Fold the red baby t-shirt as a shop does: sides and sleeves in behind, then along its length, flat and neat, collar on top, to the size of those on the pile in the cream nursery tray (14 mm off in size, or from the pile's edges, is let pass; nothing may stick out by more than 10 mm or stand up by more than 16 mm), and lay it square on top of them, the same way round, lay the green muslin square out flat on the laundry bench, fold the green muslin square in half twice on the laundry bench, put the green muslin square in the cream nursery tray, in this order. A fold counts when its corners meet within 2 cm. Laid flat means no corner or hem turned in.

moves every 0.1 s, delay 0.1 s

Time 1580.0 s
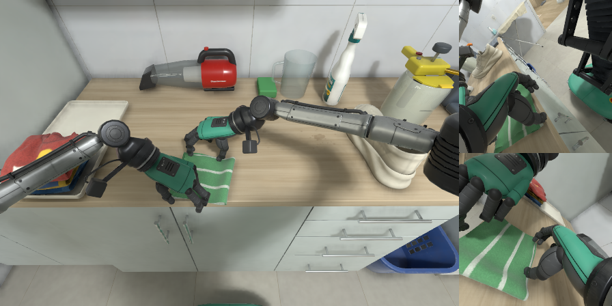C549 R482615353476597504404476516063t515507624i524586626m507586625r490540566l479539559e580554299 L472618317506600498403506522057t515489625i524417626m506417626r490460566l478461560e391572264 E500546

R500493500500500501500e502494501
R500492500
R500492500
R500494500 L500499499
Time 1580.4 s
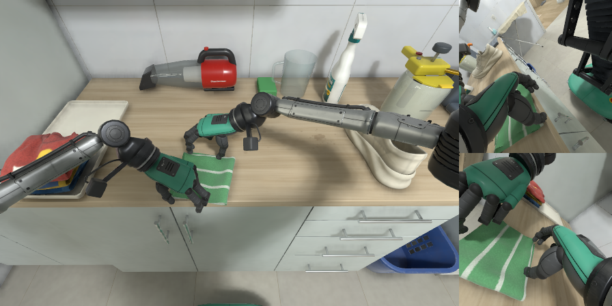C549 R482612353475597504405475516063t515507625i524586626m507586625r490540566l479539559e581552299 L472618317506600498403506522057t515489625i524417626m506417626r490460566l478461560e391572264 E500546

R500496501500500499500 L500500497
R500497501500500498500 L500500495
R500498502500500498500 L500500494
R500499504500500498500 L500500493
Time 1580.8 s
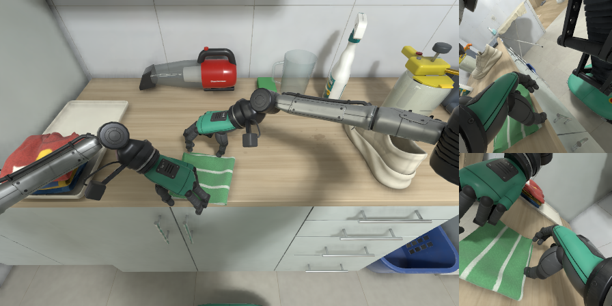C549 R482611353477597504404477517063t515507625i524586626m507586625r490540566l479539559e581550299 L472618315506600498403506522057t515489625i524417626m506417626r490460566l478461560e390572264 E500546

R500500506499501497500 L500499493
R500500507499501497500 L500498492
R500500508500501496500 L500498492
R500500509499501495500 L500498491
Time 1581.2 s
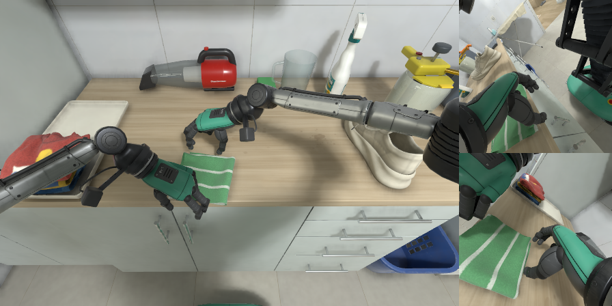C549 R483611356481598503403481518063t515507625i524586626m507586625r490540566l479539559e578549301 L472618312506600498403506522057t515489625i524417626m506417626r490460566l478461560e389571262 E500546

R501501510499501494500 L500497490
R500502510499501492500 L500496489
R500502511499502491500 L500496490
R500501507499501494500 L500498493
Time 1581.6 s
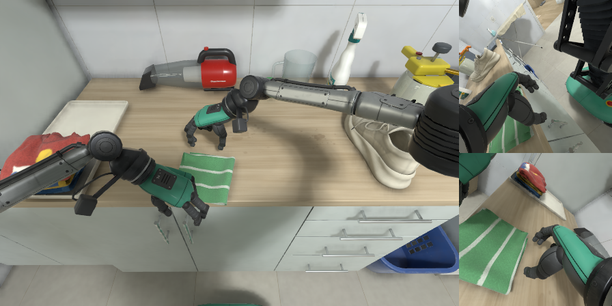C549 R483612360491600502402491520063t515507625i524586626m507586625r490540566l479539559e573547303 L472616308506600499403506522057t515489625i524417626m506417626r490460566l478461560e387570260 E500546

R500500502
hold
hold
R501504500 L500499498
